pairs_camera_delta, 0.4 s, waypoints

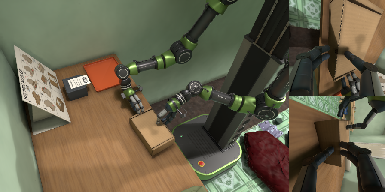R -27 84 1192, 49 83 -26, 23 -40 -89, 13, tips 0 -16 145, 12 15 147, -12 15 147. L 92 133 1154, -46 75 47, -71 1 -70, 37, tips 0 28 145, 12 -26 147, -12 -26 146. Base. Camera 1019, 5 -65 -76

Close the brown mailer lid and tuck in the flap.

R: position x=-1 y=-8 z=-6 rotation rx=+0.5 ry=+0.2 rz=+0.3 grip=-13 thumb thumb_x=+0 thumb_y=-1 thumb_z=-1 index index_x=+0 index_y=-16 index_z=-7 middle middle_x=+0 middle_y=-16 middle_z=-7 | L: position x=+0 y=-6 z=-10 rotation rx=+0.6 ry=+0.7 rz=-0.6 grip=-4 thumb thumb_x=+0 thumb_y=-4 thumb_z=-1 index index_x=+0 index_y=+1 index_z=+0 middle middle_x=+0 middle_y=+0 middle_z=+0 | base forward=+0 left=+0 turn_left=-0.1
